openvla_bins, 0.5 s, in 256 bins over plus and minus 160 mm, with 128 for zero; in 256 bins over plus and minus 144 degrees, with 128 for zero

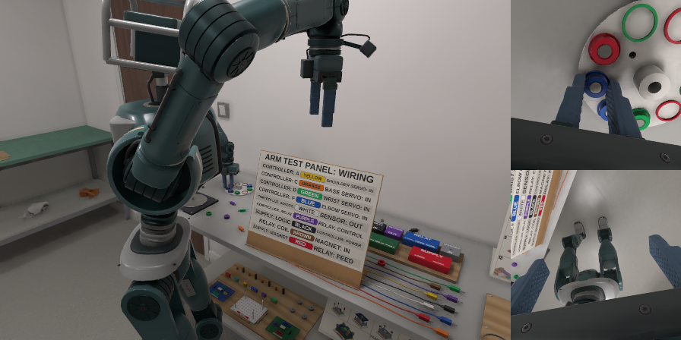R 140 -120 687, 0 93 37, 4 37 -93, 110. L -137 81 1624, 2 93 38, 95 10 -29, 24. Base. Camera 701, 0 -93 -37

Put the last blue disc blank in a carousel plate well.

128 128 128 128 128 128 255 128 127 128 128 128 128 91 128 128 128
